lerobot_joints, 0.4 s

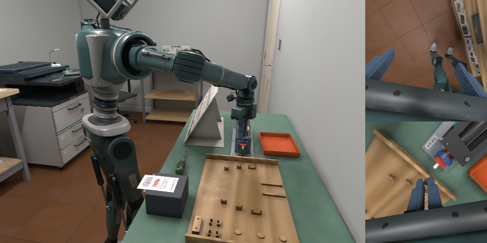R joints 85 94 -103 99 -92 73 -90, 335 -531 124, 0 0 -100, 100 10 0, 7. L joints -31 114 31 121 107 -79 42, 367 327 270, 0 0 -100, 0 -100 0, 110. Torso joints 510. Base. Camera -431 -1116 532, 58 74 -35, 78 -62 -1
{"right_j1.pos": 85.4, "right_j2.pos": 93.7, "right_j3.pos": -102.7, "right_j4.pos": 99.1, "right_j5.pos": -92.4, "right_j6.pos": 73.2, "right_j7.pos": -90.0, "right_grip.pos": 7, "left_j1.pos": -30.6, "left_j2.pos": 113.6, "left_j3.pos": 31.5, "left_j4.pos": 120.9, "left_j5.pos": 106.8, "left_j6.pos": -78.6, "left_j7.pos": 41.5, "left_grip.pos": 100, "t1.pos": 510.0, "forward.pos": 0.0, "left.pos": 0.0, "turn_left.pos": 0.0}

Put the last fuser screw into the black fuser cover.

{"right_j1.pos": 87.4, "right_j2.pos": 75.3, "right_j3.pos": -102.9, "right_j4.pos": 88.0, "right_j5.pos": -90.1, "right_j6.pos": 74.4, "right_j7.pos": -116.3, "right_grip.pos": 0, "left_j1.pos": -30.6, "left_j2.pos": 113.5, "left_j3.pos": 31.4, "left_j4.pos": 120.9, "left_j5.pos": 106.7, "left_j6.pos": -78.5, "left_j7.pos": 41.5, "left_grip.pos": 100, "t1.pos": 510.7, "forward.pos": -0.1, "left.pos": -0.1, "turn_left.pos": 0.0}
